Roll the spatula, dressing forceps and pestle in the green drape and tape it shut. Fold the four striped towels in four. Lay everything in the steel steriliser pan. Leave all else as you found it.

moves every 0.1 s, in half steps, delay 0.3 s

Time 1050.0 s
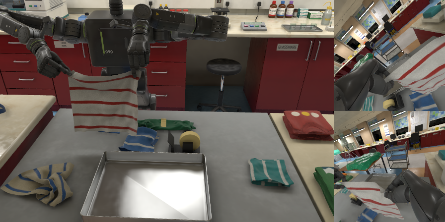C530 R415598489579561492497492400000t514539625i517551626m506545563r490543556l478542551e319563567 L476598487500598480504520598000t516460623i517446624m507455563r490457556l478458551e554571538

B466543499
L492500498 B471537499
B478528499
B487516500
B496507500
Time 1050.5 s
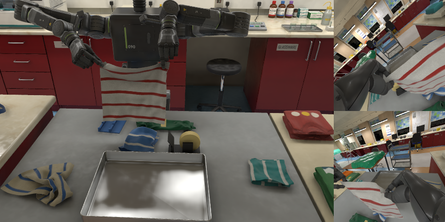C530 R441597508578562492496491400000t514539625i517551626m506545563r490543556l478542551e342563584 L502598506499598479504521598000t516459623i517446624m507455563r490457556l478458551e577571554

B499507500
B498514500
B496524500
B495533500
B493541500
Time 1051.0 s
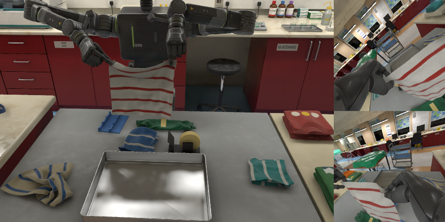C530 R447598511579561492496491400000t514539625i517551626m506545563r490543556l478542551e351563591 L507598509500598479504521598000t516459622i517447624m507455563r490457556l478458551e586571560

B491548500
B490554500
B490557500
B490561500
R503498502 B489564500
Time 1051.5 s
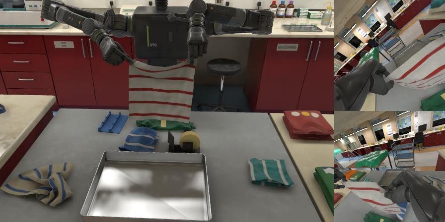C530 R470597515578561492496491400000t514539625i517551626m506545563r490543556l478542551e370563593 L530598513500598479504521598000t516459622i517447624m507455563r490457556l478458551e606572563

B489566500
B489565500
B489565500
B489563500
B490558500
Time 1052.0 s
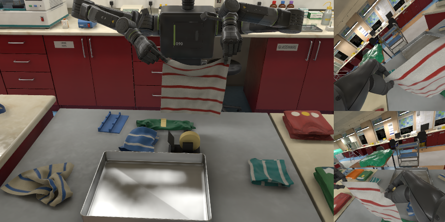C530 R504597519578561492496491400000t514539625i517551626m506545563r490543556l478542551e404563597 L565598517500598479504521598000t516459622i517447624m507455563r490457556l478458551e639571567

B491552500
B492547500
B493540500
B494533500
B496525500
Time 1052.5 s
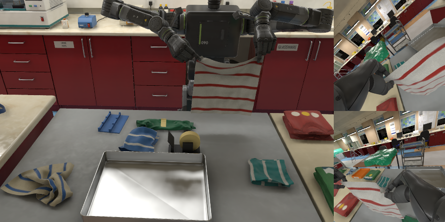C530 R537597523578562492496491400000t514539625i517551626m506545563r490543556l478542551e437563602 L597598521499598479504521598000t516459622i517447624m507455563r490457556l478458551e672571572

B498516500
hold
hold
hold
hold
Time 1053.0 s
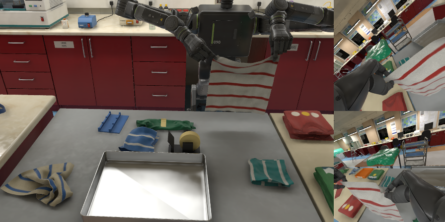C530 R551597525578562492496491400000t514539625i517551626m506545563r490543556l478542551e453563604 L611598523499598479504521598000t516459622i517447624m507455563r490457556l478458551e688571573

hold
hold
hold
hold
hold
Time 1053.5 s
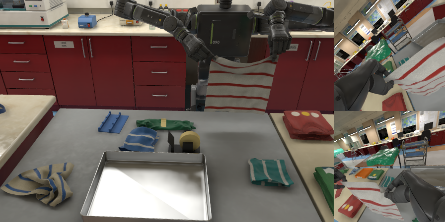C530 R550597525579561492496491400000t514539625i517551626m506545563r490543556l478542551e453563604 L610598523500598479504521598000t516459622i517447624m507455563r490457556l478458551e688571574

hold
hold
hold
hold
hold
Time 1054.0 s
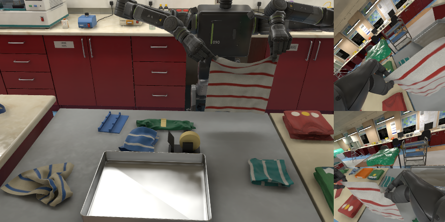C530 R550597525579561492496491400000t514539625i517551626m506545563r490543556l478542551e453563604 L610598523500598479504521598000t516459622i517447624m507455563r490457556l478458551e688571574

hold
hold
hold
hold
hold
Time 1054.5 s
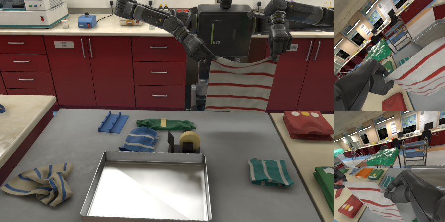C530 R550597525579561492496491400000t514539625i517551626m506545563r490543556l478542551e453563604 L610598523500598479504521598000t516459622i517447624m507455563r490457556l478458551e688571574

hold
hold
hold
hold
R500502504 L502502504
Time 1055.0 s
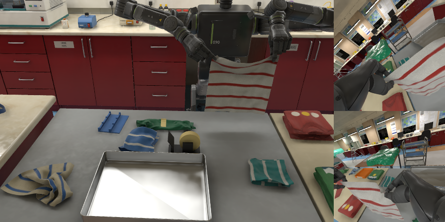C530 R550597525579561492496491400000t514539625i517551626m506545563r490543556l478542551e453563604 L610598523500598479504521598000t516459622i517447624m507455563r490457556l478458551e688571574

R500506507 L503506506
R501512510 L506514510502500501500
R501518510 L506518510
R500524512 L507524511504498500500
R501528510 L507526508
R500530507500498500500 L505530507504498500500
R500534504 L504532505
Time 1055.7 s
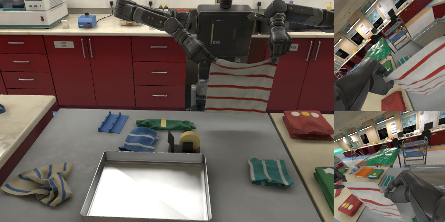C530 R550600526579561492496491400000t514539625i517551626m506545563r490543556l478542551e453565604 L611601524499598480504520598000t516459622i517447624m507455563r490457556l478458551e689573574

R500534500503500499500 L502534501504500500500
R501534498504500500500 L501534498
R500532496504500500500 L500532496504500500500
R501530494504500500500 L501530494504500500500
R502524489 L502526489
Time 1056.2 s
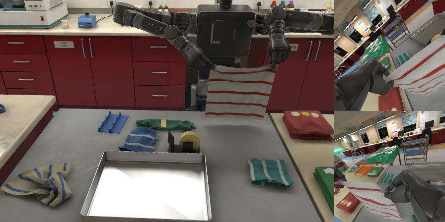C530 R550609527579561493497492400000t514539625i517551626m506545563r490543556l478542551e451570603 L612609525499599484503516599000t516459622i517447624m507455563r490457556l478458551e690577574

R500520484 L499522486
R500518477e511496481 L499518478
R500514472e511492481 L500514472
R498512467 L500512468
R498512467 L500514468e492502493
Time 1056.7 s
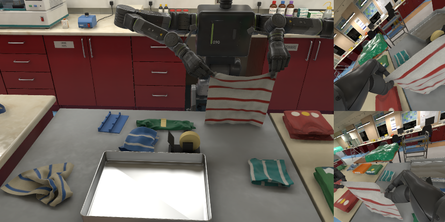C530 R550616524579561494497495400000t514539625i517551626m506545563r490543556l478542551e452573600 L612616522499599486503514599000t516459622i517447624m507455563r490457556l478458551e690580573

R499512469 L500514468
R498514471 L499512469
R498514471497500501500 L498512471497500501500
R498514471 L500514472496500500500
R500514472496502500500 L500516472
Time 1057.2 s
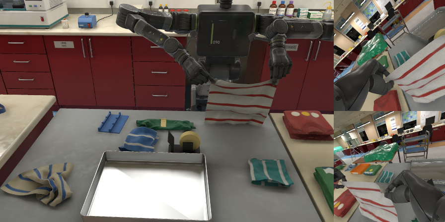C530 R550619516579561495497495400000t514539625i517551626m506545563r490543556l478542551e456571594 L612620514499599486503514599000t516459622i517447624m507455563r490457556l478458551e688582572

R500514472 L500514472497500501500
R498514471 L499514474497500501500
R497514473497500501500 L499514474496500500500
R499516474496500500500 L499518474
R499516474496500500500 L501518475496500500500
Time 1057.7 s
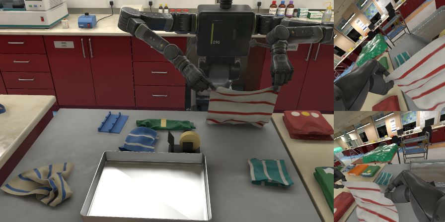C530 R549623508579561493496493400000t514539625i517551626m506545563r490543556l478542551e459574589 L611624506499599484503516599000t516459622i517447624m507455563r490457556l478458551e686584570

R501518475496500500500 L501518475495500501500
R501518475495500501500 L501518475495500501500
R500520477495500501500 L501520475495500501500
R498520476496500500500 L500520477494500499500e492508493
R499522478494500499500 L499524478496500500500e492508493
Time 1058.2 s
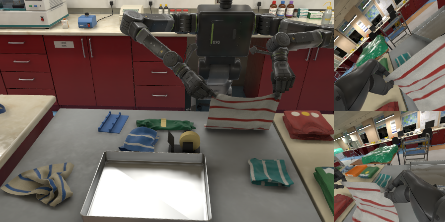C530 R549629500579561491497489401000t514539625i517551626m506545563r490543556l478542551e462578584 L611630499499598481503519598000t516459622i517447624m507455563r490457556l478458551e684588568

R499522478 L499522478495500501500
R499524481495502501500 L499524481495500501500
R500524484493502500500 L500524484493500500500
R499528486 L501526487493500500500
R498526487494500499500 L500528488493500500500
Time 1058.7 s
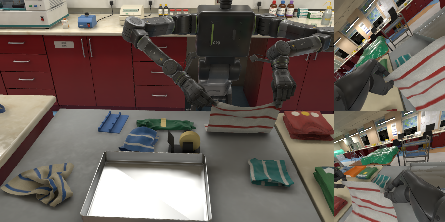C530 R549634495579561489497486401000t514539625i517551626m506545563r490543556l478542551e464583581 L611635493499597477503523597000t516459622i517447624m507455563r490457556l478458551e683590566

R501526487493500500500 L500528488493500500500
R502530489493500500500 L501530491
R501526491 L501526491496500500500
R499522495496500500500 L500524496496500500500
R499516497 L499516497496500500500
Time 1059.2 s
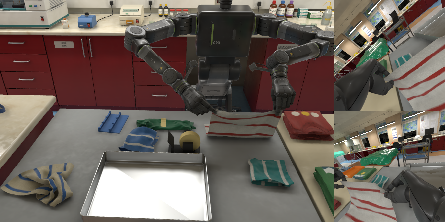C530 R549641491578561485497480402000t514539625i517551626m506545563r490543556l478542551e465593580 L611642489499596472503528596000t516459622i517447624m507455563r490457556l478458551e682595566

R500512500 L500512500496500500500
L500504500497500501500
R500500500
hold
hold
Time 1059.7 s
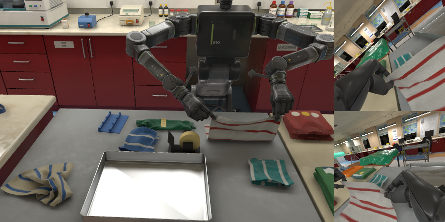C530 R549646489578560484497478403000t514539625i517551626m506545563r490543556l478542551e466600579 L611647488499595469503531595000t516459622i517447624m507455563r490457556l478458551e681599566

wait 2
R500498507496498502500 L501498505
R502498513494498503500 L501498510497500501500e503494502
R502498517491496504500 L501500519496500500500
R501498522490494506500 L500498523494500499500
R503498527486492508500 L502502529493500500500
R503500532483492509500 L503504532493500500500
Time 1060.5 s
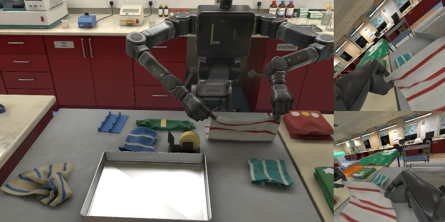C530 R549647490578561484498476403000t514539625i517551626m506545563r490543556l478542551e465601580 L611648488499595469503531595000t516459622i517447624m507455563r490457556l478458551e681599566

R504502533483492509500 L502506533491500499500
R504502533482492511500 L502504533491500499500
R503502532482490511500 L502506533490500501500
R502504533482490511500 L502508533490500501500
R503506532483490509500 L502510533488500500500
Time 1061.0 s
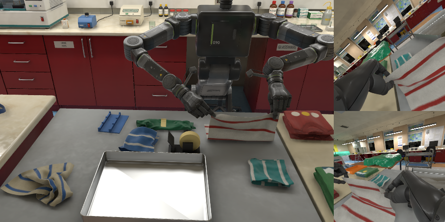C530 R549647496575564481506465406000t514539625i517551626m506545563r490543556l478542551e462607585 L611648494499593463503537593000t516459622i517447624m507455563r490457556l478458551e684601568

R503508532483490509500 L502510533488500500500
R503510532483490509500 L500512532486500501500e507516511
R503512532482492511500 L500514532486500501500
R502512529482492511500 L502516529488500500500
R503514527482490511500 L504518530488500500500
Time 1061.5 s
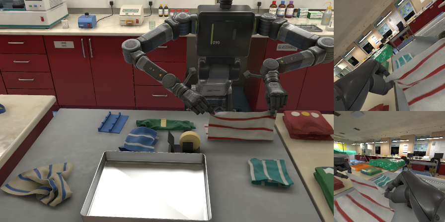C530 R549649504570567477518452414000t514540625i517551626m506545563r490543556l478542551e459614592 L611651503499588453503547588000t516459623i517447624m507455563r490457556l478458551e688606572

R503514527482490511500 L503518527488500500500
R503516527484490512500 L500520528488500500500
R502516524483490509500 L501520526488500500500
R502516524483490509500 L499522525488500500500
R502520524482492511500 L502524524488500500500
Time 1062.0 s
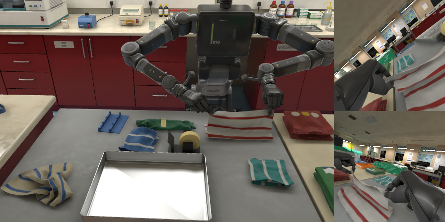C530 R550653510566569472528442423000t514540625i517551626m506545563r490543556l478542551e458618597 L612655509498583445503555583000t516459623i517447624m507455563r490457556l478458551e689610575

R502520524482492511500 L500524523490500501500
R501522522482490511500 L501524522490500501500e497518505
R502522520482490511500 L501524519490500501500
R501526519484492512500 L501528519491500499500
R502528520485492510500 L502528517491500499500
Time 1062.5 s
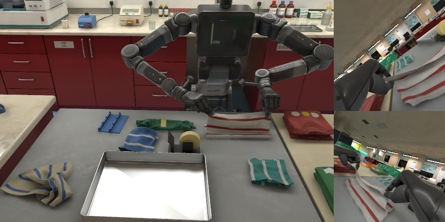C530 R550658515562571467539435434000t514540625i517551626m506545563r490543556l478542551e458623601 L612660514498578437503563578000t516459623i517447624m507455563r490457556l478458551e689617577

R502532517482490511500 L502528517493500500500
R502534517482490511500 L501528514493500500500
R501532514485492510500 L500524512
R502530513489494507500 L499520509496500500500
R501524510491494504500 L501514505
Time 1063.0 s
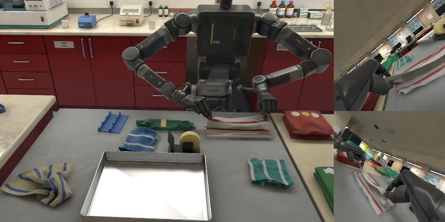C530 R550665520559571461549431448000t514540625i517551626m506545563r490543556l478542551e458628604 L612667518498573432502568573000t516459623i517447624m507455563r490457556l478458551e688622579

R500520507494496503500 L501512505
R501510503496498502500
hold
hold
hold
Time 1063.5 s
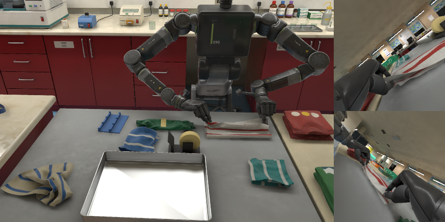C530 R550672522557570458556429458000t514540625i517551626m506545563r490543556l478542551e460632607 L612672520498571429502571571000t516459623i517447624m507455563r490457556l478458551e686625580

hold
hold
L501498498
hold
R500498500
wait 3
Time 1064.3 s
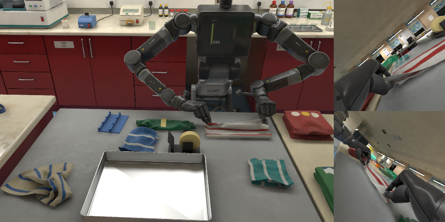C530 R550672522557570457557429458000t514540625i517551626m506545563r490543556l478542551e460632606 L612672520498571430502570571000t516459623i517447624m507455563r490457556l478458551e686626580

R500492500 L500494500e499492495
R501488498504502498500 L499488497502500501500
R500482496506504497500 L499480495504500500500
R500478496509506496500 L501476491507500500500
R501472491511506493500 L499468486509500501500
R501468487512506491500 L498466483509500501500
R498468483514508492500 L498464480509500501500
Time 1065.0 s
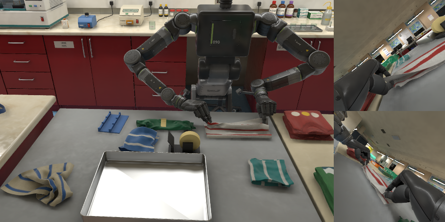C530 R550671521557571458555429456000t514540625i517551626m506545563r490543556l478542551e460631606 L612671519498572431502570572000t516459623i517447624m507455563r490457556l478458551e686624579

R498466480514508492500 L500466479510500499500
R499468478514508492500 L501466475512500500500
R500470477514508492500 L500470472514500499500e500466484
R499470474514508492500 L499470469513500501500e498466483
R498470471514508492500 L500472468512500500500
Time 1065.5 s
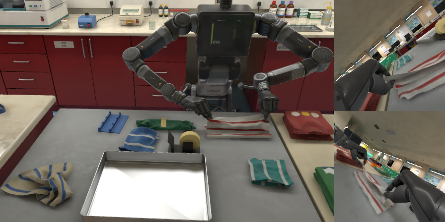C530 R550663517560571463547432444000t514540625i517551626m506545563r490543556l478542551e458625602 L611663514498578437502563578000t516459623i517447624m507455563r490457556l478458551e688617577

R498470467514508492500 L499474465512500500500
R500472463514508492500 L499476465512500500500
R499478462514508492500 L498482467512500500500
R499482462512508491500 L499486465512500500500
R497484461511506493500 L498486464510500499500
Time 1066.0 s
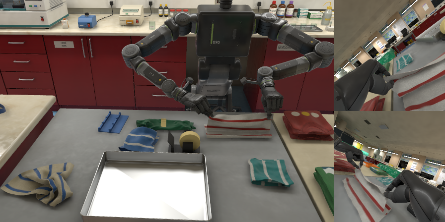C530 R550657511562571467539436434000t514540625i517551626m506545563r490543556l478542551e459621597 L611657507498584445502555584000t516459622i517447624m507455563r490457556l478458551e688611574

R498486460511506493500 L499488465509500501500e488478484
R497486457510506494500 L500490463507500500500
R499490458510506494500 L500492463507500500500
R500492461508506493500 L498492467507500500500
R500494468507504495500 L500492472506500501500
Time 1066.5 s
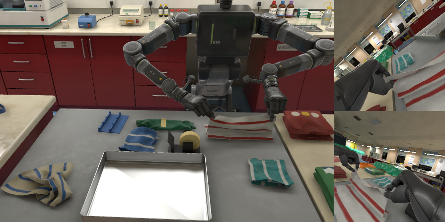C530 R549653501565570471530441425000t514540625i517551626m506545563r490543556l478542551e461615590 L611654498499588453502547588000t516459622i517447624m507455563r490457556l478458551e685607571

R498496476506504497500 L500494479504500500500
R498494483 L499496486503500499500
R500498493503502499500 L500498493
R501498498
hold
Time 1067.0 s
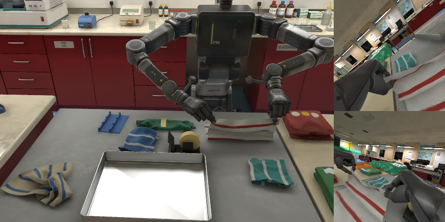C530 R549652492567569474525445420000t514540625i517551626m506545563r490543556l478542551e465610583 L611653490498591459502541591000t516459622i517447624m507455563r490457556l478458551e683604568

hold
hold
hold
hold
L501498503
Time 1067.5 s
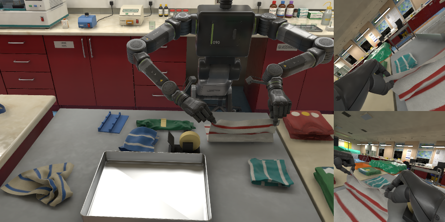C530 R549652490568569474524446419000t514540625i517551626m506545563r490543556l478542551e466610582 L611653489499591459503541591000t516459622i517447624m507455563r490457556l478458551e682604567

hold
hold
L501498503
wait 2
R500500507497500501500 L500500507
R500504512496498502500 L500504512497500501500
R501510519495496501500 L500508516493500500500
R500512523494496503500 L501510519491500499500
R502516529491496504500 L501512526491500499500
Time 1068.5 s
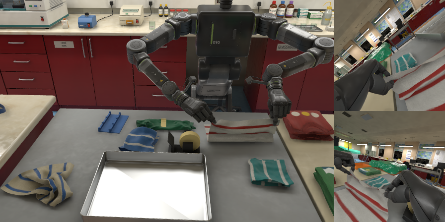C530 R549652491567569474524446420000t514540625i517551626m506545563r490543556l478542551e466610582 L611653490499591459503541591000t516459622i517447624m507455563r490457556l478458551e682604567

R503516532489494507500 L501514531490500501500
R503520534489492507500 L502516533487500502500e509516512
R502518533487494506500 L503518532488500500500
R503518532487494506500 L503518532488500500500
R502516529489494507500 L502518533488500500500
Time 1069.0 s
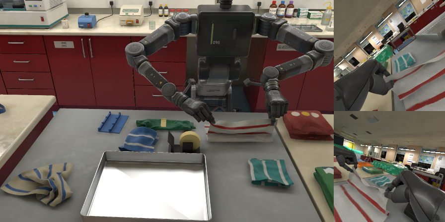C530 R549656497566570472530441425000t514540625i517551626m506545563r490543556l478542551e464615586 L611657495498588452503548588000t516459622i517447624m507455563r490457556l478458551e684608570

R503512527489492507500 L502516533488500500500
R503512527489492507500 L502516533488500500500
R501512526487494506500 L502518533488500500500
R500514528487494506500 L502516533487500502500
R502514529487494506500 L501516531488500500500
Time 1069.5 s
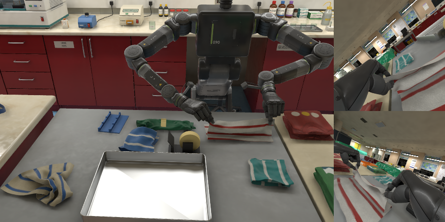C530 R549660504563571468538436433000t514540625i517551626m506545563r490543556l478542551e462620591 L611661502498583444502556583000t516459622i517447624m507455563r490457556l478458551e686613573

R502514529489492507500 L503516532488500500500
R504516530489492507500 L500516532488500500500e499518509
R502514529488494509500 L502516533491500499500e500514507
R503516532486494508500 L500516532493500500500
R502518533487494506500 L502516533493500500500
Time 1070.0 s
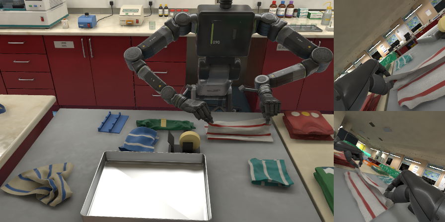C530 R550665511560571464546432443000t514540625i517551626m506545563r490543556l478542551e461625597 L612666510498576435502565576000t516459623i517447624m507455563r490457556l478458551e687620577

R503518534489492507500 L503516532493500500500
R502516533489494507500 L503514532493500500500
R501514531490494506500 L502512529
R503512527493496505500 L500510523
R502510520494496503500 L501506519
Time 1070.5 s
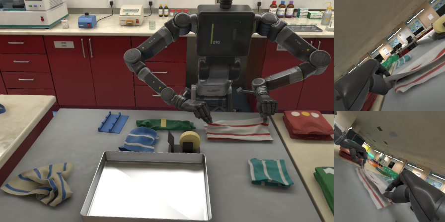C530 R550669517558571460553430452000t514540625i517551626m506545563r490543556l478542551e460629602 L612669517498572431502569572000t516459623i517447624m507455563r490457556l478458551e687623579

R501506514496498502500 L502504513498500499500
R499504509 L500502507
hold
hold
hold
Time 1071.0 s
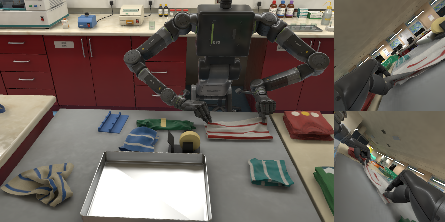C530 R550672523557570458556429457000t514540625i517551626m506545563r490543556l478542551e459631606 L612671522498571429502571571000t516459623i517447624m507455563r490457556l478458551e687626581

R503498499 L501498498
R504496498499500502500t502512496i502490496m500500503r500499502l500499501
Rt501502498i500500499m500499506r500498506l500499503 L500498496t500496499i500504499m500500502r500501502l500501501
R502496497t501500499i499502500m500499510l501498507 L500498496t499502501i499498501m500501505r500501504l501502505
R502496497t501494500i498507500m500499508l501499504 L500498496t499507502i499494502m500503508r500502508
R502496497t501497500i499504500m500500505r500500502 L499498497t499508501i499493501m500501508r500501505l500501503
R503496499500498500500t501493499i499508499r500500502l500500502 L501496498t500508501i499493501r500500502l500500502e500492496
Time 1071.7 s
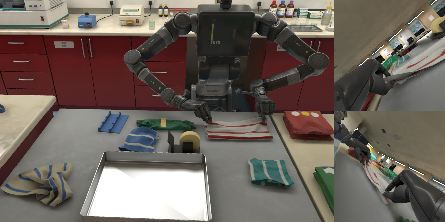C530 R550672522556571458557429457000t514540625i517552626m506544566r490541558l478541552e460631606 L612672521498571429502571571000t516460623i517447624m507455563r490457556l478458551e687626581

Rt501498500i500502500r500500502l500499502 Lt500502500i499498500m500499503r500500502
R501496503t500494500i499506500r500500502l500500502 L501496503t500503500i499496500l500500502
R500496504t500497500i500503500r500500502l500500502 L500498504t500501500i500498500r500500502
Rt500494500i500506500 L500496504t500505500i500495500r500500502
R500496504t500498500i500502500 L500496504t500502500i500498500r500501501l501500501
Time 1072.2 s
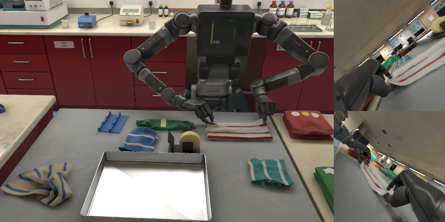C530 R551671521557571458557429458003t515534624i516560625m506544574r490541564l479539558e460630605 L612671520498571429502571571006t515468624i515438626m507457573r490459563l478460557e687625581

Rt500496500i499504500 Lt500504500i500496500
R498496503 L501496505t500502500i499498500
R497496505t500496500i500504500 L502496508t500504500i499496500l500501501
R495494509 L501496510t500502500i500498500
R495492513t500495500i500505500 L501494514t500505500i500495500
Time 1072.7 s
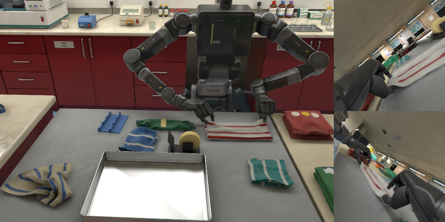C530 R551671522557571458557429458012t515527624i515566625m506544574r490541565l478539560e459630605 L612671521498571429502571571013t515473624i515434626m507456574r490460566l479460559e687625581

R494488515t500497500i499503500 L501492519t500502500i500498500
R494484518t500494500i499506500 L500490523t500506500i500494500
R492478521t500497500i500503500 L501488526t500502500i500498500
R493472519t500494500i500506500 L502482529t501507500i500494500
R497468517501498503500t500498500i500502500 L503478527t501502500i500499500
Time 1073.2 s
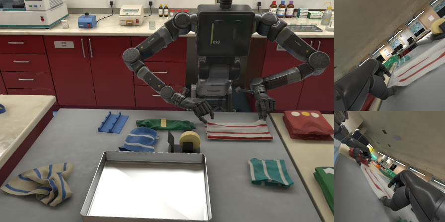C530 R549670524557571458557429458020t515522624i515571625m506544574r490541565l478539560e458629607 L612670524498571429502571571020t515477624i515429626m507456574r490460566l478461559e688626582

R503462511503494506500t500494500i500506500 L503472523t500507500i500494500e509488501
R509460505506490510500t500498500i500502500 L502468517t500502500i500498500
R510462499507490511500t500494500i500505500 L503466511t500506500i500494500
R510468499507492511500t500498500i500502500 L505470507t500501500i500499500
R511474502507494508500t500496500i500504500 L504474505t500505500i500496500
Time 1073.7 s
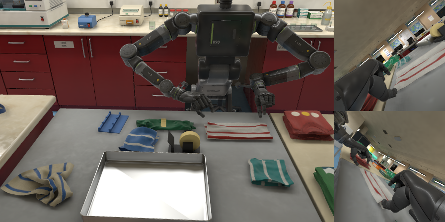C530 R548663528556572459559431458029t515516624i515577625m506544574r490541565l478539560e454623609 L612666530498571429502571571029t515483624i515423626m507456574r490460566l478461559e689625583

R511480502504496505500 L502480504t500503500i500497500
R506488501502496504500 L501488503
hold
R500496500500500500500
hold
